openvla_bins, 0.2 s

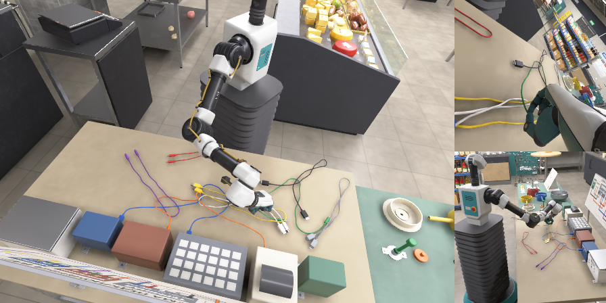R 124 234 972, 6 77 64, 78 -44 45, 0, tips 18 39 107, 19 52 108, 6 44 63, -10 41 57, -21 41 52. Base. Camera 910, 7 -65 -75

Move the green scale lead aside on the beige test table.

121 113 120 130 129 127 1 128 128 128 128 128 128 128 128 128 128 129 127 128 129 127 128 128 128
